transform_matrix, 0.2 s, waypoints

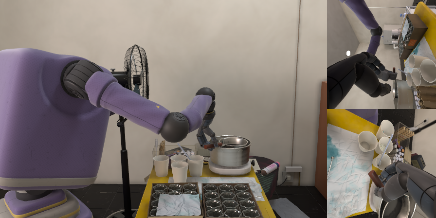R 596 -374 142, 27 -53 -80, -4 83 -56, 10, tips 18 28 105, 26 53 106, 7 53 106. L 479 -152 211, 61 -53 -58, 33 84 -42, 36, tips 17 -14 105, 26 -66 106, 7 -66 106. Camera -268 -1142 535, 61 76 -20, 77 -63 -4
right matrix: -0.962 -0.044 0.270 0.596 -0.186 0.828 -0.529 -0.374 -0.201 -0.559 -0.804 0.142; gripper: 0.010; thumb: 0.018 0.028 0.105; index: 0.026 0.053 0.106; middle: 0.007 0.053 0.106
left matrix: -0.718 0.330 0.613 0.479 -0.067 0.844 -0.532 -0.152 -0.693 -0.423 -0.584 0.211; gripper: 0.036; thumb: 0.017 -0.014 0.105; index: 0.026 -0.066 0.106; middle: 0.007 -0.066 0.106

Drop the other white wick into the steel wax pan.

right matrix: -0.920 -0.170 0.354 0.601 -0.333 0.815 -0.474 -0.392 -0.207 -0.554 -0.806 0.143; gripper: 0.001; thumb: 0.017 0.035 0.103; index: 0.026 0.047 0.104; middle: 0.007 0.050 0.105
left matrix: -0.718 0.330 0.614 0.479 -0.068 0.844 -0.532 -0.152 -0.693 -0.424 -0.583 0.211; thumb: 0.017 -0.015 0.105
